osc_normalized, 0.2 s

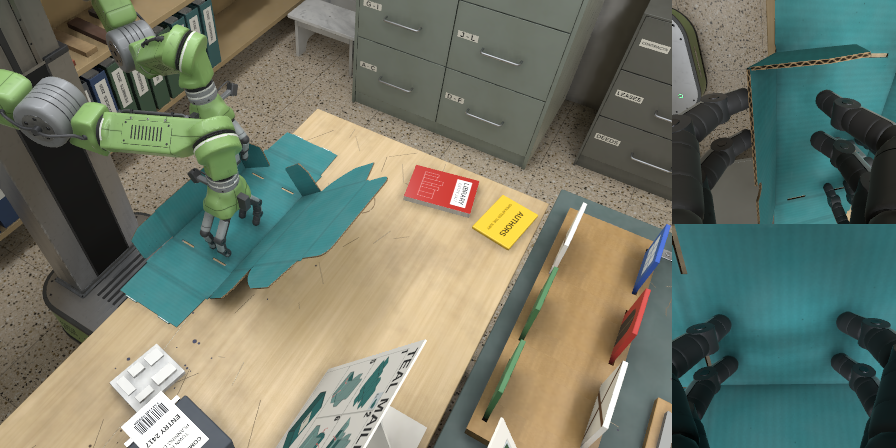R 559 -35 17, 1 1 -100, 1 100 1, 79, tips 19 -47 147, 18 48 147, -18 47 147, -18 -47 146. L 449 93 70, 24 -1 -97, 97 -2 24, 46, tips 19 31 147, 18 -31 147, -18 -31 147, -18 31 147. Base. Camera 1109 -557 934, -32 55 -77, 85 52 1

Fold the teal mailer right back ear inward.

[0.000, 0.000, 0.022, 0.000, 0.000, 0.000, -0.01, 0.000, 0.000, 0.000, 0.000, 0.000, 0.000, 0.000, 0.000, 0.000, 0.000, 0.007, 0.004, 0.133, 0.001, 0.109, 0.000, 0.000, 0.071, 0.28, 0.000, -0.007, 0.000, 0.000, 0.000, 0.000, 0.000, 0.007, -0.001, 0.000, -0.007, 0.000, 0.000, 0.000, 0.000]
